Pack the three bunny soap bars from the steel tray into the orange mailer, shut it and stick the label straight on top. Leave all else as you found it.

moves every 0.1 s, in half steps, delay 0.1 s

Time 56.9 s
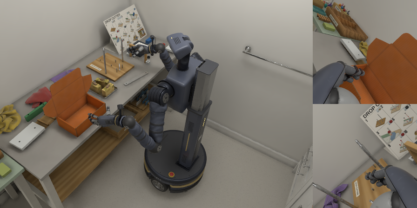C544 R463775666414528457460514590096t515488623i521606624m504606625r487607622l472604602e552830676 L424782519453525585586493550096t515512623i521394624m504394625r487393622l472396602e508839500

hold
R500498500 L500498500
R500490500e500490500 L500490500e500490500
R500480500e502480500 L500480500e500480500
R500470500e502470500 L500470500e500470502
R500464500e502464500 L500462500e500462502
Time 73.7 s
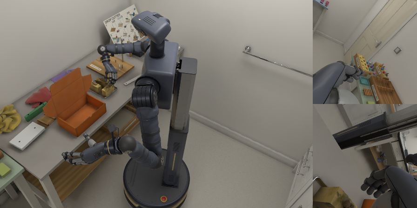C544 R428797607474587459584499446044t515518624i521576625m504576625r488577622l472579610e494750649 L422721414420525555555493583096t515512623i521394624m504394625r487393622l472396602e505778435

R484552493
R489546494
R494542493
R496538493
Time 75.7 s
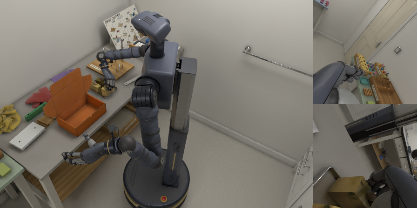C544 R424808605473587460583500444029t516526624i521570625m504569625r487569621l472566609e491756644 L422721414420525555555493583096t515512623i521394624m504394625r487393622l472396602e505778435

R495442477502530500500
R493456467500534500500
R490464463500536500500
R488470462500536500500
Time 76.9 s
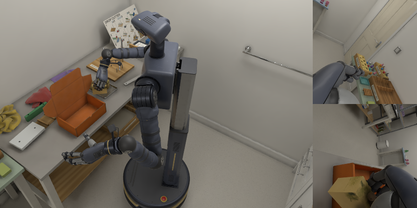C544 R414788580452587490521500402029t516526624i520569625m504569625r487569621l472565609e498758644 L422721414420525555555493583096t515512623i521394624m504394625r487393622l472396602e505778435

R481492449500536500500
R481492451500536500500
R482494453500536500500
R483496457500536500500
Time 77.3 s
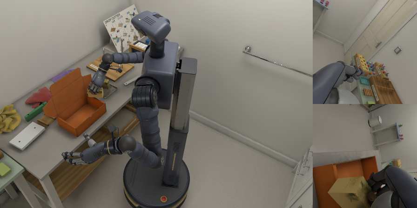C544 R410786570452587503494500400029t515526624i520569625m504569625r487569622l472565609e494764637 L422721414420525555555493583096t515512623i521394624m504394625r487393622l472396602e505778435

R485498458500538500500
R485500460500538500500
R486502462500536500500
R486506464500536500500
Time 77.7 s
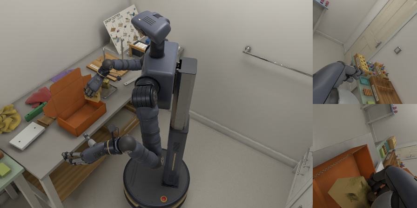C544 R406786562455588516467500406029t515526624i520569625m504569625r487569622l472565609e490772626 L422721414420525555555493583096t515512623i521394624m504394625r487393622l472396602e505778435

R487512468502534500500
R491524477502526500500
R496532489500518502500
R499522496
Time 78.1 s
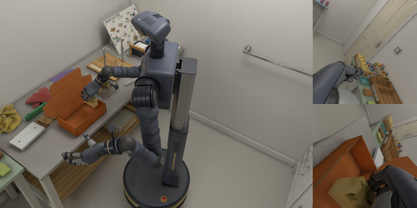C544 R403791556460588526447501415029t515526624i520569625m504569625r487569622l472565609e488778614 L422721414420525555555493583096t515512623i521394624m504394625r487393622l472396602e505778435

hold
R500498502500500500500
hold
R500502500
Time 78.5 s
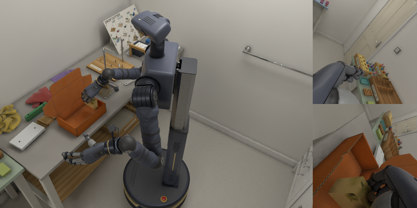C544 R403793556460588527445500417029t515526624i520569625m504569625r487569622l472565609e489779612 L422721414420525555555493583096t515512623i521394624m504394625r487393622l472396602e505778435

R498522502
R499544504
R499554504
R500556502t498519495
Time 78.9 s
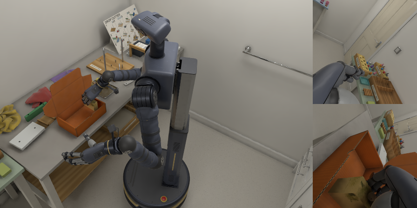C544 R403799557460588527445501417029t515526624i520569625m504569625r487569622l472565609e491779612 L422721414420525555555493583096t515512623i521394624m504394625r487393622l472396602e505778435

R500552502
R502546500
R500534500
R500524500
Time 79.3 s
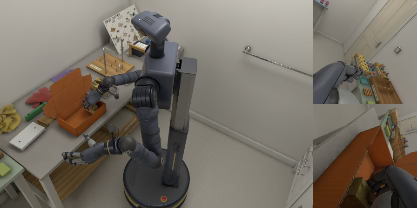C544 R403810557460588527445501417029t514525624i520569625m504569625r487569622l472565609e495780612 L422721414420525555555493583096t515512623i521394624m504394625r487393622l472396602e505778435

R500512500
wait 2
Rt500516496i500492498m501495498r500498500
Rt500505499i500497500m500498500r500499500
Rt500499500i500501500m500501500r500501500l500501500
Rt500498500i500502500m500502500r500502500l500503500
Rt500497500i500503500m500504500r500504500l500504500
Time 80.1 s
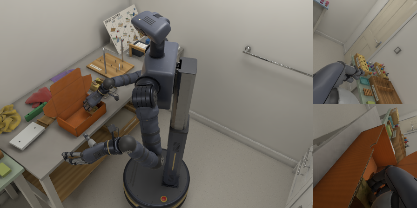C544 R403812557460587527445500417031t514524624i520569626m504570626r487570622l472565609e496781612 L422721414420525555555493583096t515512623i521394624m504394625r487393622l472396602e505778435

Rt500496500i500504500m500504500r500505500l500505500
Rt501494500i500505500m500505500r500505500l500511500
Rt501496500
hold
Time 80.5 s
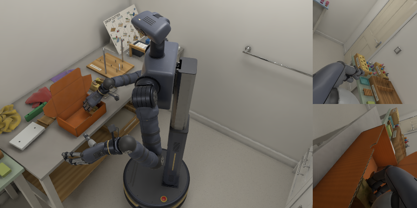C544 R403812557460588527445500417040t514519624i520574625m504574626r487575622l472572609e496781612 L422721414420525555555493583096t515512623i521394624m504394625r487393622l472396602e505778435

hold
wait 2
R500494500
R500468500
R501440504500498500500
